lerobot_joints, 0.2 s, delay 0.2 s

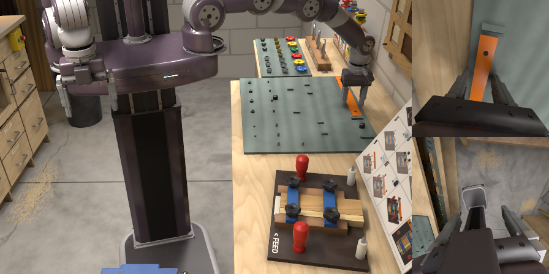R joints -11 -12 36 115 0 41 11, 320 -138 1162, 0 0 -100, 0 -100 0, 94. L joints 94 81 12 38 0 48 70, 18 729 884, 0 0 -100, -28 -96 0, 52. Torso joints 858. Base. Camera 1235 -43 1630, -83 16 -54, 21 98 -4
{"right_j1.pos": -10.6, "right_j2.pos": -12.4, "right_j3.pos": 36.4, "right_j4.pos": 115.3, "right_j5.pos": 0.0, "right_j6.pos": 40.8, "right_j7.pos": 10.6, "right_grip.pos": 100, "left_j1.pos": 94.4, "left_j2.pos": 81.4, "left_j3.pos": 11.7, "left_j4.pos": 38.2, "left_j5.pos": -0.2, "left_j6.pos": 48.4, "left_j7.pos": 69.8, "left_grip.pos": 55, "t1.pos": 858.1, "forward.pos": 0.0, "left.pos": 0.0, "turn_left.pos": 0.0}

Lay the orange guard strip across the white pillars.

{"right_j1.pos": -10.6, "right_j2.pos": -12.4, "right_j3.pos": 36.3, "right_j4.pos": 115.3, "right_j5.pos": 0.0, "right_j6.pos": 40.9, "right_j7.pos": 10.6, "right_grip.pos": 100, "left_j1.pos": 94.4, "left_j2.pos": 81.6, "left_j3.pos": 11.7, "left_j4.pos": 38.1, "left_j5.pos": -0.3, "left_j6.pos": 48.6, "left_j7.pos": 69.8, "left_grip.pos": 22, "t1.pos": 858.1, "forward.pos": 0.2, "left.pos": -0.1, "turn_left.pos": 0.0}
